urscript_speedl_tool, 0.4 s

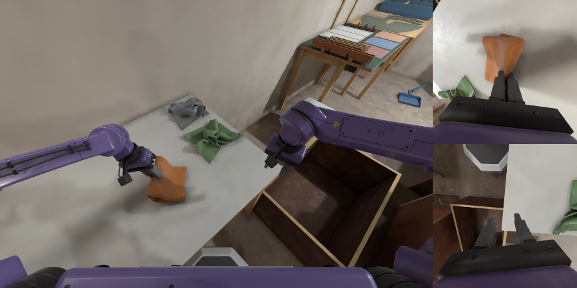R 194 466 271, -1 100 0, -83 0 56, 40. L -222 531 279, 30 95 0, -95 30 -1, 9. Base. Head 0 52. Camera 1428, 0 78 62, 100 0 0

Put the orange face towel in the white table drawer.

speedl(in_tool([0.000, 0.000, 0.000, 0.00, 0.00, 0.00]), a=5) # right
rq_move(145) # right
speedl(in_tool([0.002, 0.099, 0.027, 0.30, -0.02, -0.01]), a=5) # left
rq_move(241) # left
set_base([0.000, 0.000, 0.000])
set_head([0.00, 0.00])
